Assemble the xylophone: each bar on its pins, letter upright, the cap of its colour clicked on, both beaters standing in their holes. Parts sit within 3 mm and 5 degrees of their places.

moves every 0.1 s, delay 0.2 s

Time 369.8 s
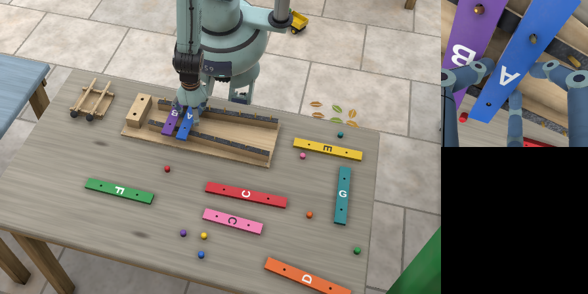C553 R481796503500600501597501474048t500464646i525516645m475516646e487651529

R500496500
R500484499
R502475492500503500500t500495500i504502500m496502500
R509478472500511500500t500498500
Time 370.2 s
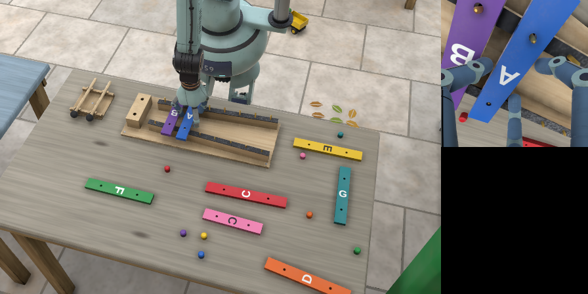C553 R481794503500600501597500474056t500462646i531518646m470518646e488649532

R516487453500519500500
R519496444501524500500
R520501442500528500500
R520503443499530500500
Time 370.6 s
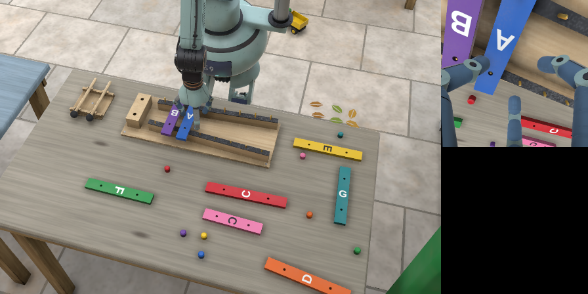C553 R486786489499600501590501456063t500460646i534520646m466520646e492650530

R519503444499531499500
R519503443499533499500
R519504443499534500500
R520504442499534500500
